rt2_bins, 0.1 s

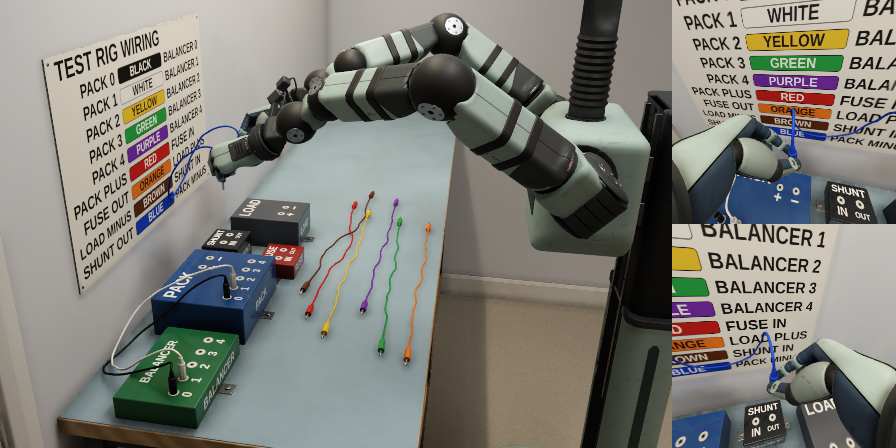R 707 -43 262, 39 58 -71, 82 -57 -1, 0, tips 12 31 105, 13 49 107, 5 38 53, -9 36 47. L 695 109 261, 40 -59 -70, -82 -57 1, 1, tips 12 -31 105, 13 -51 106, 6 -38 55, -8 -36 48. Base. Camera 265 1253 678, 17 -90 -40, -98 -19 1

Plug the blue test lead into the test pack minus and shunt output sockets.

0 133 127 123 127 127 149 255 128 128 128 128 128 128 128 128 128 128 128 128 133 128 123 128 127 107 255 128 128 128 128 128 128 128 128 128 128 128 128 128 128 128
